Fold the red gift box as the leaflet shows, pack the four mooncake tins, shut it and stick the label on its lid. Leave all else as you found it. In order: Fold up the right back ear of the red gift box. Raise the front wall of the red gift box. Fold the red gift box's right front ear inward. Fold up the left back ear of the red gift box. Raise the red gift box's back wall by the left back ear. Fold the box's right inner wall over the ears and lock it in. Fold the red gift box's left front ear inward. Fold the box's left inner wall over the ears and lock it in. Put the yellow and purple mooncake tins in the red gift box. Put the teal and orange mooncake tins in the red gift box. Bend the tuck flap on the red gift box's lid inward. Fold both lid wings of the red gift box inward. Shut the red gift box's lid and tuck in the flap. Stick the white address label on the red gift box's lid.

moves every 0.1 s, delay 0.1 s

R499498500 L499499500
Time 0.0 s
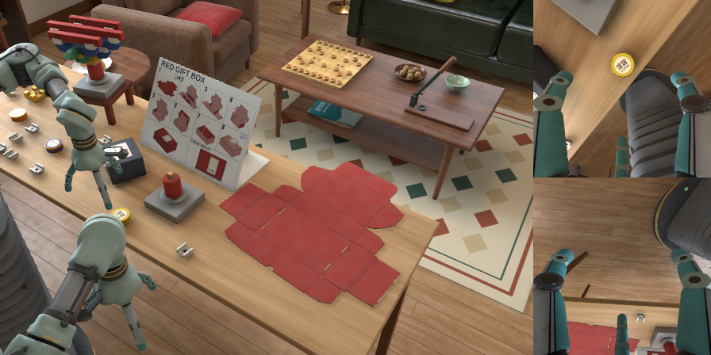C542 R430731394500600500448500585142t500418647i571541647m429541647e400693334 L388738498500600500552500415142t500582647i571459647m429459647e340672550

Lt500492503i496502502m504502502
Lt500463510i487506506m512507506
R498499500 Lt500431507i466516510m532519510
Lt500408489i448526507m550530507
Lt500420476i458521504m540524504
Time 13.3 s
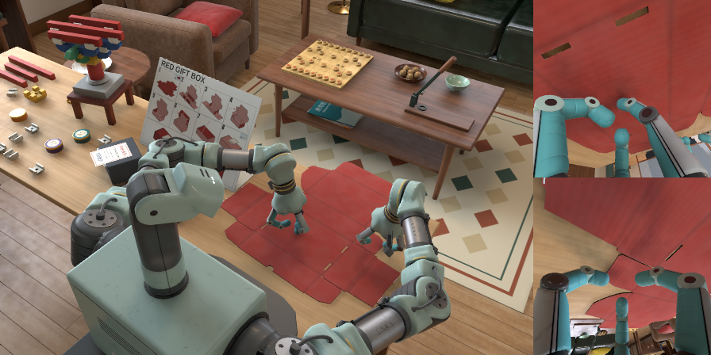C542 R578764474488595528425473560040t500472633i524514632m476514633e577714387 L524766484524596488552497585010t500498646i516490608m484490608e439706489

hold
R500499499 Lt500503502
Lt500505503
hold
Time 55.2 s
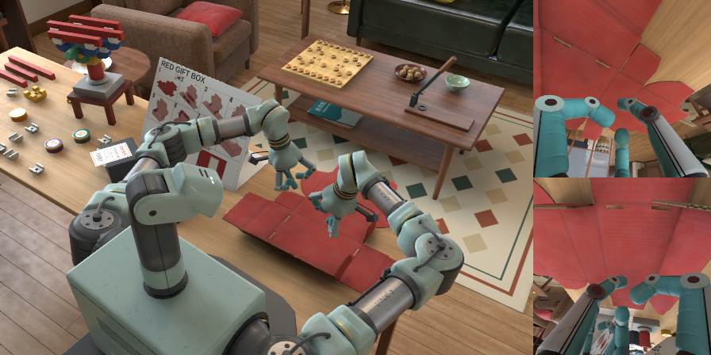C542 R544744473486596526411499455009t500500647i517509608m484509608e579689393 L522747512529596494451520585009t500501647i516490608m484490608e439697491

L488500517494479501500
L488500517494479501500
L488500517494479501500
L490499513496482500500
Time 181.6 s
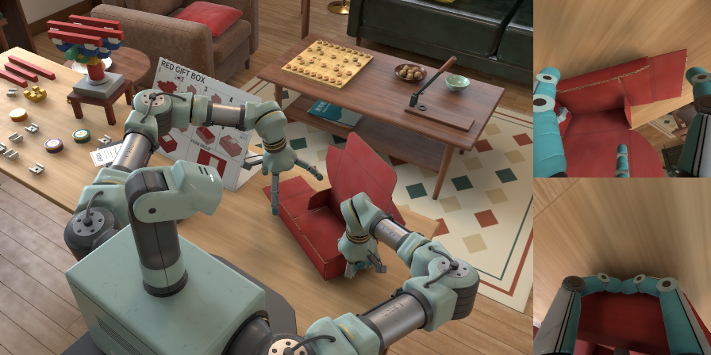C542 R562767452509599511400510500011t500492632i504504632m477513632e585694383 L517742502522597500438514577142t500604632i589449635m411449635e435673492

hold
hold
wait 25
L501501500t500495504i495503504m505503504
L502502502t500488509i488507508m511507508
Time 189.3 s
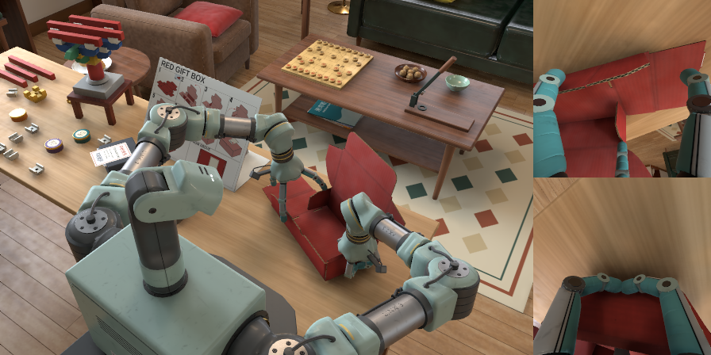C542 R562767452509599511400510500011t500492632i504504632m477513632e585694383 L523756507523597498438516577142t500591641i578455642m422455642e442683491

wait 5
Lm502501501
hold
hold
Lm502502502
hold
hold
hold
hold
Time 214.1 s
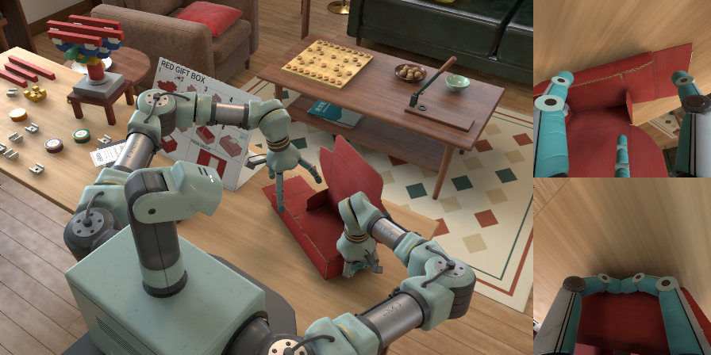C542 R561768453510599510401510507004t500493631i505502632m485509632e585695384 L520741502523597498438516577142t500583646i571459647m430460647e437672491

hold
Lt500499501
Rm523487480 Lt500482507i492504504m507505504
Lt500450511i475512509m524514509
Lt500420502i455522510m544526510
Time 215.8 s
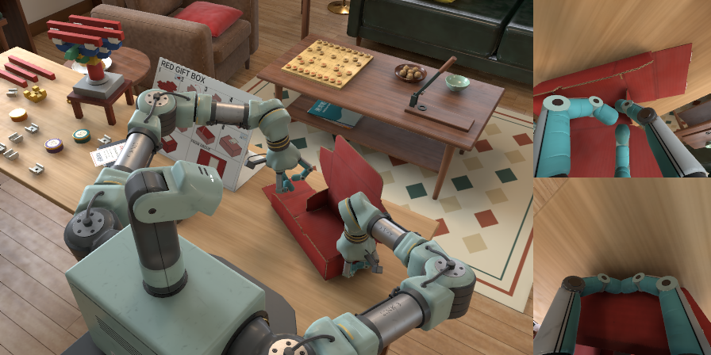C542 R561768453510599510401510507004t500493630i505502631m485508632e585695384 L520741502523597498438516577008t500498646i515491610m485491610e437672491

Rt500511490i483494483m521488484 L500498497500501500500
Rt500508493i486496488m517491488 L503497491503507499500i501500498m500500498
Ri486495488 L506496484506514497500
Rt500509493 L508496479509520496500
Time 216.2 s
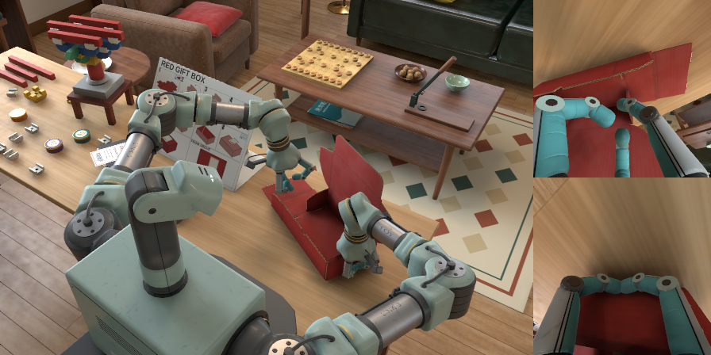C542 R561768453510599510401510507004t500492630i505501631m485508632e585695384 L520741501523597498441515579009t500500646i516490609m484491609e437672491

Ri486494488 L509496478509522495500
Rt500510494i485494488 L509496478509522495500
L509496477509522495500
L509496477510522496500
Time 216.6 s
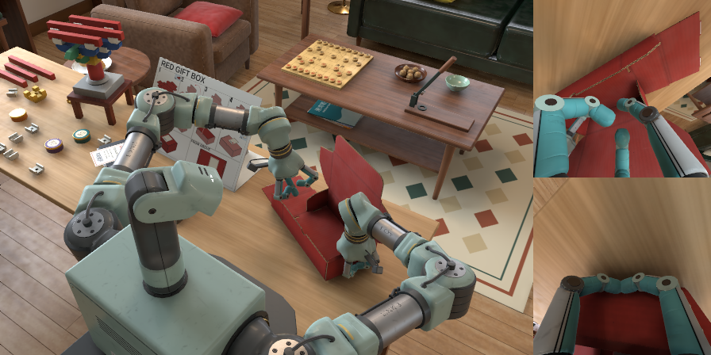C542 R561768453510599510401510507004t500492630i505501631m485508632e585695384 L523740494529596502464509593009t500500646i517491609m484491609e437671491

Rt500510493 L509496477510523496500
Rt500511493i485493487 L509496478510523496500
L508495478509523495500
L508495478509522495500
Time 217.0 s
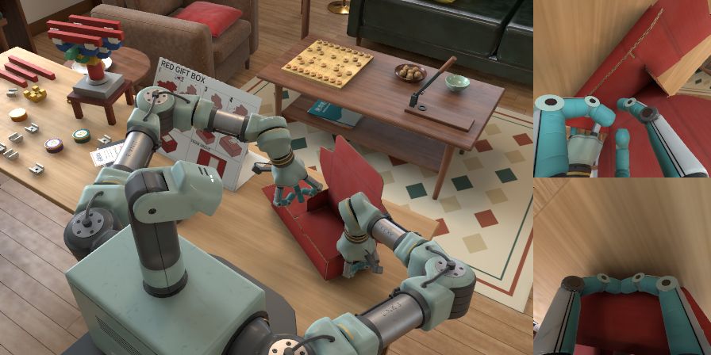C542 R561768453510599510401510507004t500493631i505502631m485508632e585695384 L527739486535594505490499600009t500500646i517491609m484491609e437670491

Rt500512492i483491485m519489486 L509496477510521495500
Rt500514490i481490482m521488483 L511498471512519495500
Rt500515488i479489479m523487480 L512501465514517495500e518495496
Rm523487481 L514503460516515495500
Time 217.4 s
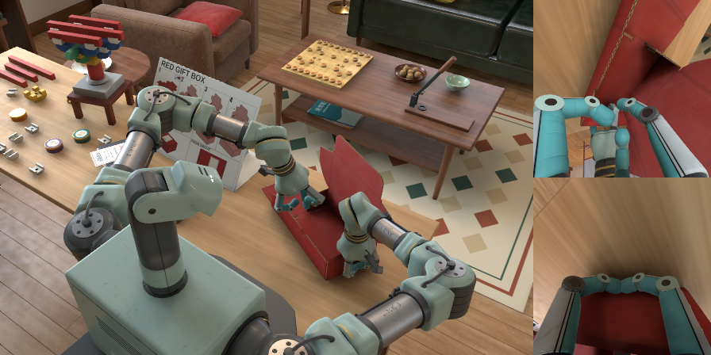C542 R561768453510599510401510507004t500493631i505502631m485508632e585695384 L530738478542591507514486598009t500500646i517491609m484491609e440670491

L514504458517515495500
L514504458517514494500
L513504459517514494500
L513504459517514494500
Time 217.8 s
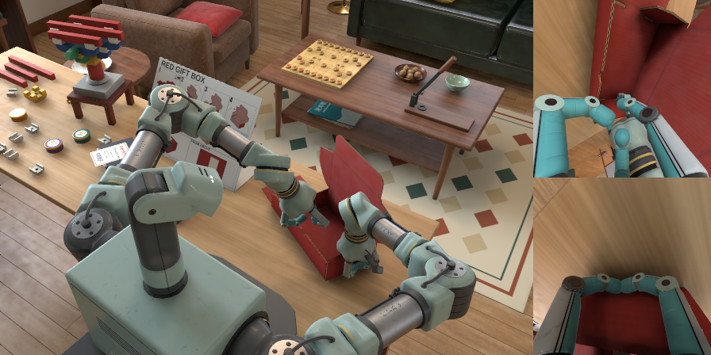C542 R561768453510599510401510507004t500493631i505502631m485508632e585695384 L535739464549585516529466589009t500500646i517491609m484491609e449668488

L514506459516514495500
L516511462511510496500e541505485
L517515467
L512512478
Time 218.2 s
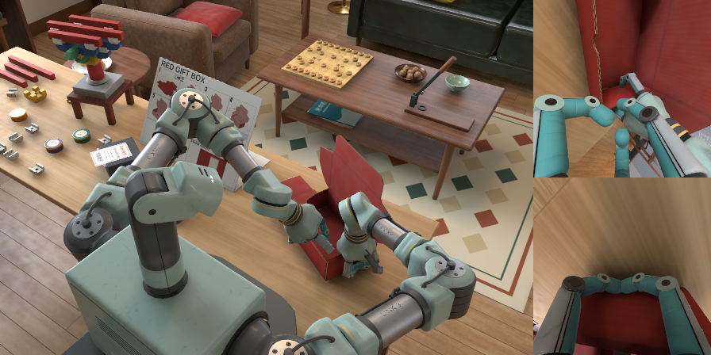C542 R561768453510599510401510507004t500493631i505502631m485508632e584695384 L540742451557579522539450577009t500500646i517491609m484491609e463669483

Rt500512491i483491484m519489485 L506507489
hold
Rt500514490i481490482m521488483
Rt500515488i479489479m523487480
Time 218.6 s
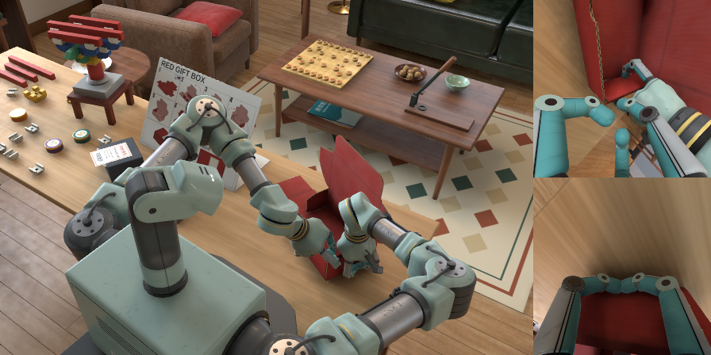C542 R561768453510599510401510507004t500493631i505502631m485508632e584695384 L543745447558579523539449577009t500500646i517491609m484491609e466671482

hold
hold
Rm523487481
L499499500
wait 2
L500502498
L501505497500500501500
L501508496
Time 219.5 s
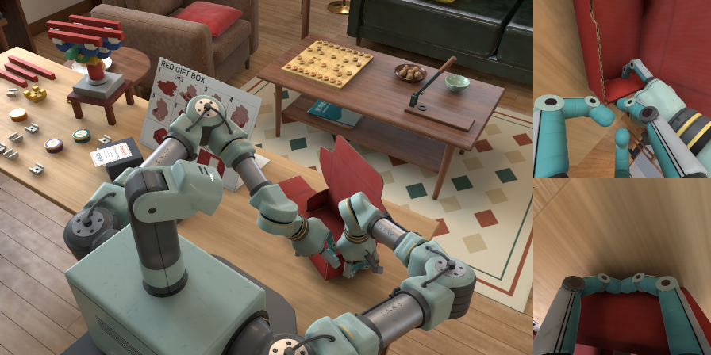C542 R561768453510599510401510507004t500493631i505502631m485508632e584695384 L543746447558579522539449577009t500500646i517491609m484491609e466671481

L500508498
L499508500
L499508501
Rt500514490i481490482m522488483 L498510501
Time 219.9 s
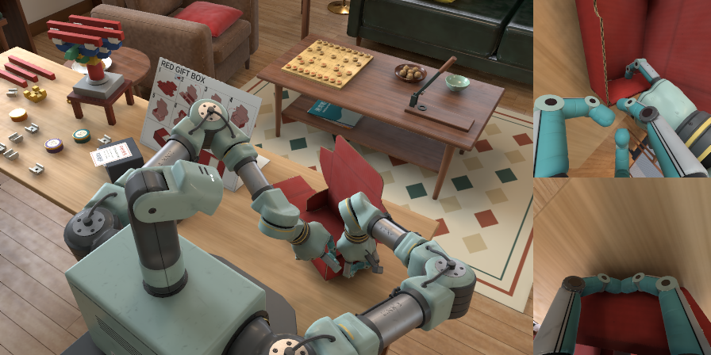C542 R561768453510599510401510507004t500493631i505502631m485508632e584695384 L543748446557579522540450577009t500499646i517491609m484491609e467673481

Rt500515489i480490481m522488482 L498513501
Rt500515488i479489479m523487480 L498515501500499501500
L498518501t500500501
hold
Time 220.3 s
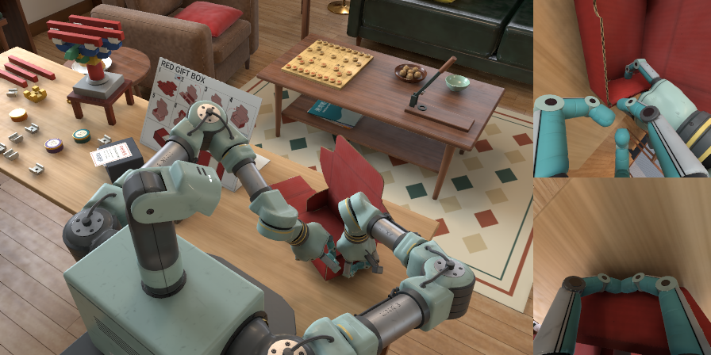C542 R561768453511599510401510507004t500493631i505502632m485508633e584695384 L543748447559578523539448576009t500500646i517491609m484491609e467675482

hold
hold
hold
Lt500498500
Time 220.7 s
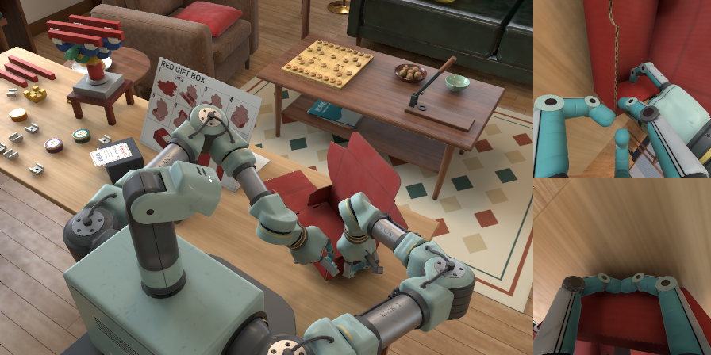C542 R561768453510599510401509507004t500493631i505502632m485508632e585695384 L543753447557579523539449577010t500501647i517491609m484491609e467677481

L499498498
Lt500498499
hold
hold
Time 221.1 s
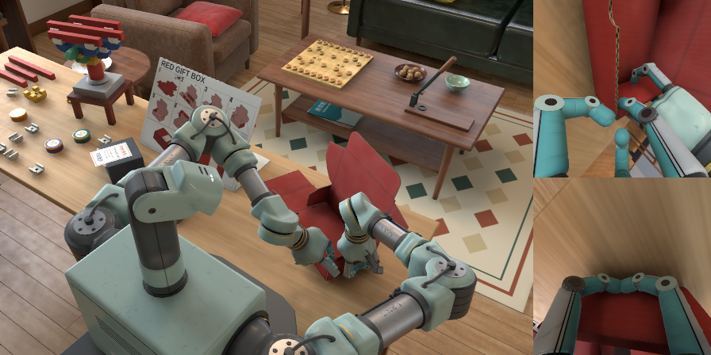C542 R561768453510599510401509507004t500493631i505502632m485508632e585695384 L543753447557579523539449577010t500501648i517491609m484491609e468677481

L497495503t500497499
L496490506
L496485506t500497498
L498483502
L499483498t500501500
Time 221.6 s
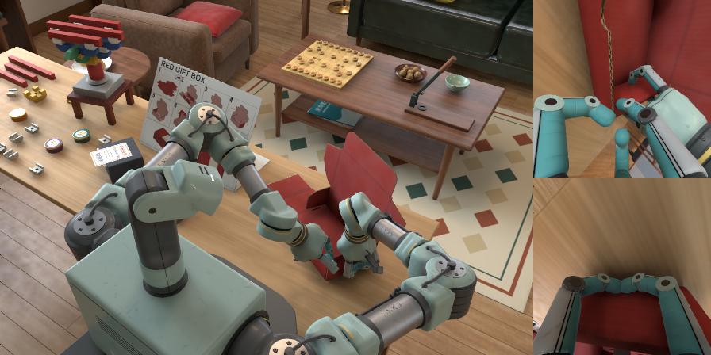C542 R561768453510599510401510507004t500493631i505502632m485509633e585695384 L542750449557579523539449577010t500498646i517491609m484491609e465675482

L500484497t500502501
L500488498
hold
hold
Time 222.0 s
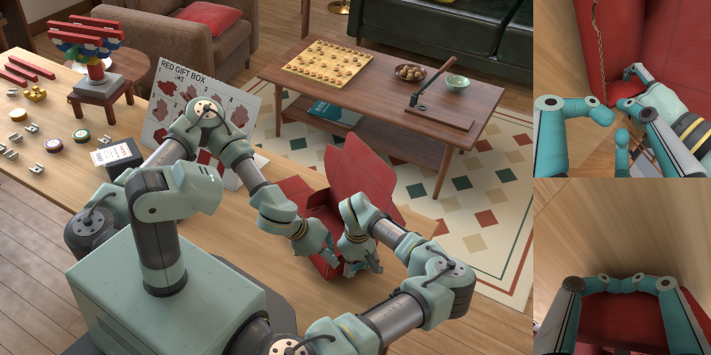C542 R561768453510599510401510507004t500493631i505502632m485509633e584695384 L542745448557579523539449577009t500499647i517491609m484491609e465672482

hold
L495491507
L491484516499499500500
L489483531494496501500
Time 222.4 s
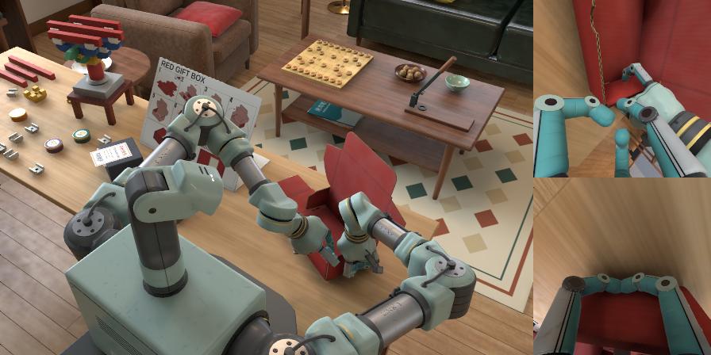C542 R561768453510599510401510507004t500493631i505502632m485509633e584695384 L541743450557579523539449577009t500499647i517491609m484491609e462670483

L488488542488492504500
L489493551484490506500
L489494553482490507500
L489494553482490506500
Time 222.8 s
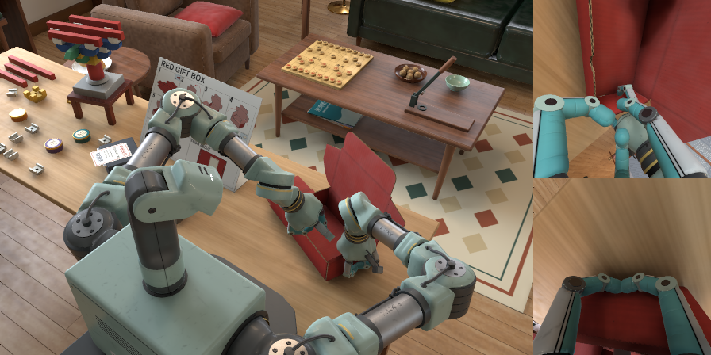C542 R561768453510599510401510507004t500493631i505502632m485509633e584695384 L538740466550585515534465587009t500499647i517491609m484491609e449670488

L490494552482489506500
L496498551485489504500
L502502549488489503500
L507505548491489501500
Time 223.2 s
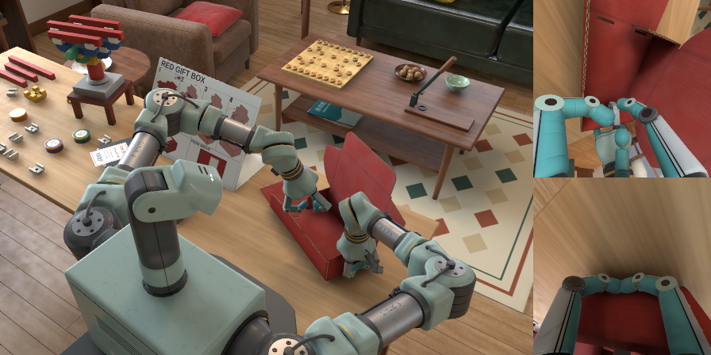C542 R561768453510599510401510507004t500493631i505502632m485509633e584695384 L536740484543590505523484596009t500499647i517491609m484491609e442672490

L509506548493489501500
L509506548493489501500
L509506547493490501500
L507507537495493501500
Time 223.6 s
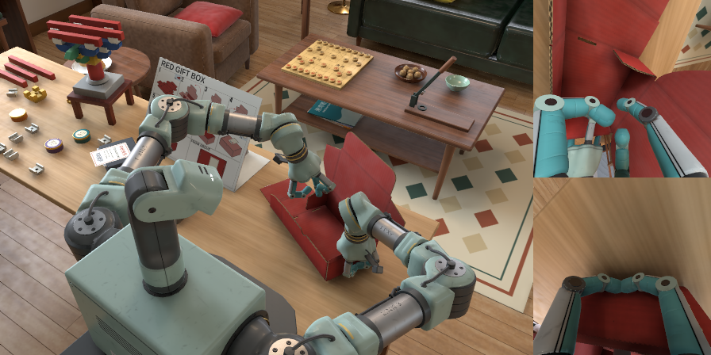C542 R561768453510599510401510507004t500493631i505502632m485509633e584695384 L540742500541591501511493599009t500499647i517491609m484491609e446677490

L506508526498496500500
L505508518
L504507515
L503504510
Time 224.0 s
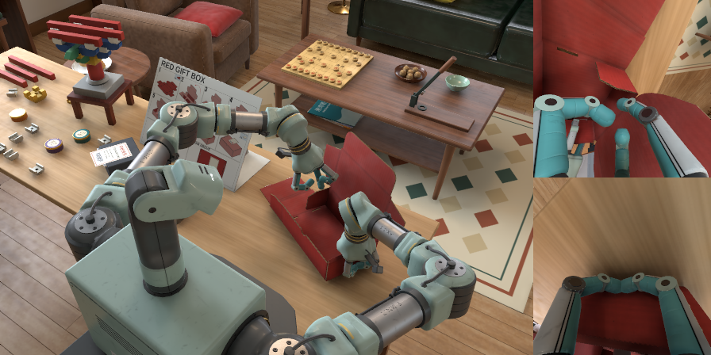C542 R561768453510599510401510507004t500493631i505502632m485509633e584695384 L542745509541591501508496600009t500499647i517491609m484491609e450680489

L501502504
hold
hold
hold
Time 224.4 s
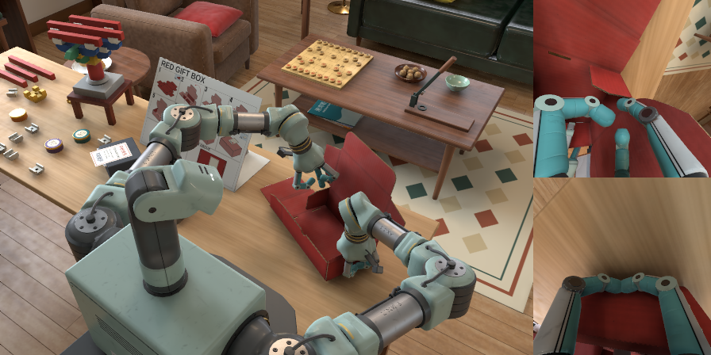C542 R561768453510599510401510507004t500493631i505502632m485509633e585695384 L542746510541591501508495600009t500499647i517491609m484491609e451681489

hold
L499504500
L500509501
L499512500
L498510499
L496508497
